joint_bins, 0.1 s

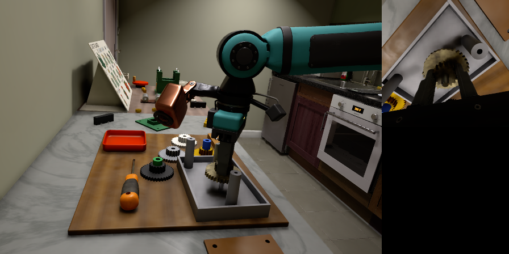R joints 0 4 94 0 81 18, 700 0 87, 0 0 -100, 30 95 0, 34. Camera 775 509 334, 0 -95 -32, -100 -4 9

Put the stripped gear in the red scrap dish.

128 128 124 128 132 128 0
